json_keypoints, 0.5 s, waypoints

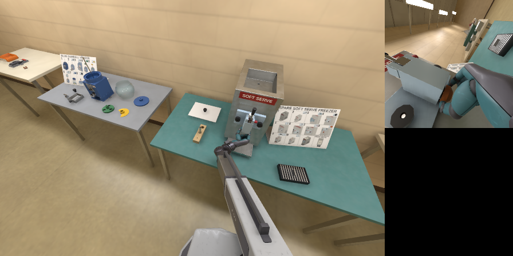R 762 107 210, 94 -1 34, 0 -100 -3, 16, tips 14 20 122, 15 70 123, 7 32 70, -8 29 64, -18 31 57. Base. Head 21 48. Camera 27 200 961, 62 24 -75, 36 -93 0
{"arm": {"points": [648.9, 108.6, 169.7, 762.0, 125.3, 210.6, 761.8, 88.8, 209.6], "thumb": [13.9, 19.7, 121.6], "index": [14.7, 69.9, 122.9], "middle": [7.2, 32.4, 70.3], "ring": [-8.2, 29.0, 64.2], "little": [-17.7, 31.2, 57.0]}, "base": [0.0, 0.0, 0.000], "head": [0.370, 0.846]}

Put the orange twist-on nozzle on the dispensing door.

{"arm": {"points": [664.2, 51.6, 170.8, 759.6, 113.0, 211.4, 769.6, 94.0, 210.9], "thumb": [16.9, 35.7, 117.7], "index": [16.9, 53.4, 120.0], "middle": [7.1, 32.1, 70.7], "ring": [-8.0, 29.1, 63.5], "little": [-17.0, 31.4, 57.7]}, "base": [0.0, 0.1, 0.000]}
